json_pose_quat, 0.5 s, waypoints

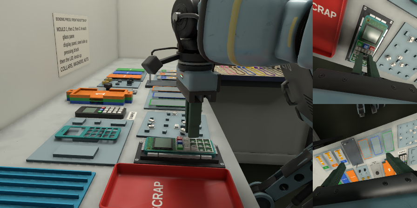R 409 -139 321, 0 0 -100, 0 100 0, 110. L 393 329 56, -2 -2 -100, 27 -96 2, 13. Base. Camera 399 785 250, 14 -94 -31, -99 -15 2
{"right": {"position": [0.409, -0.139, 0.321], "rotation": [0.000, 0.000, -1.000, 0.000], "gripper": 0.110}, "left": {"position": [0.393, 0.329, 0.056], "rotation": [0.010, 0.991, 0.135, -0.012], "gripper": 0.013}, "base": [0.000, 0.000, 0.000]}

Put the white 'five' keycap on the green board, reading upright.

{"left": {"position": [0.390, 0.334, 0.042], "rotation": [0.002, 0.999, 0.049, 0.000], "gripper": 0.010}}
